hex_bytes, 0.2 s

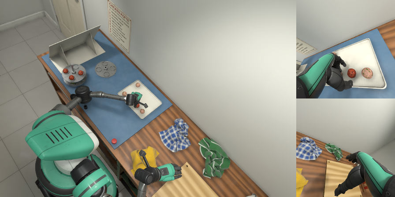R 237 1050 202, 23 97 6, 93 -24 28, 96, tips 15 -12 123, 21 106 124, 4 106 125, -13 107 122, -28 104 102. L 90 1275 720, 1 100 0, -40 0 -92, 33, tips 14 -14 125, 15 -80 125, 6 -44 74, -10 -40 66, -22 -39 59. Base. Camera 1354, 11 85 51, 99 -13 0

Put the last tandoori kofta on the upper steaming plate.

8008008008008008000008008008008008008008008008008008008008008008008067B289B800800800A7C800800800800800800800800800800800800800800800800800800
